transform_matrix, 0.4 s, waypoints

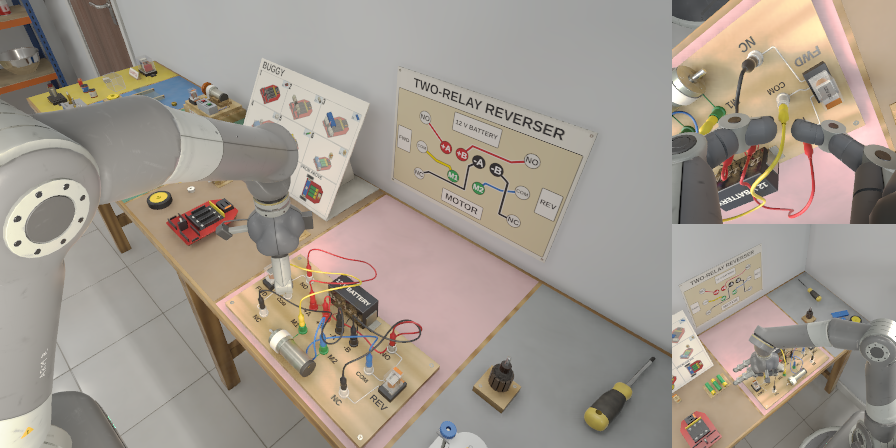R 533 95 924, 0 0 -100, 61 79 0, 12, tips 0 -19 158, 30 124 157, 0 17 160, -30 124 158. Base. Camera 212 -388 1553, 52 54 -66, 70 -72 -3
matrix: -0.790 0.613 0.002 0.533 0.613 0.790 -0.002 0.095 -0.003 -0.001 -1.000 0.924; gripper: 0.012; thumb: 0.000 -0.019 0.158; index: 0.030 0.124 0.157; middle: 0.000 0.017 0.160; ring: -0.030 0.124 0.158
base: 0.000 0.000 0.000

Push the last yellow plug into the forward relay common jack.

matrix: -0.790 0.613 0.002 0.532 0.613 0.790 -0.003 0.096 -0.003 -0.001 -1.000 0.924; gripper: 0.000; thumb: 0.000 -0.011 0.158; middle: 0.000 0.008 0.160; ring: -0.030 0.125 0.157
